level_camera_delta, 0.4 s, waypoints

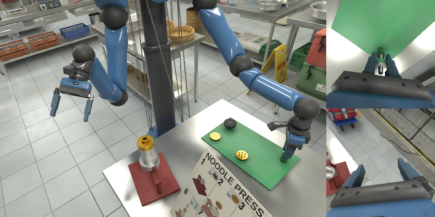R -356 444 535, -20 62 -76, -93 -35 -4, 94. L 439 715 542, 0 100 -1, 39 0 92, 27. Base. Camera 780, -6 63 77, 100 9 0

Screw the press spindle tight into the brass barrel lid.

R500500500 L493416499500500500491 B500500500
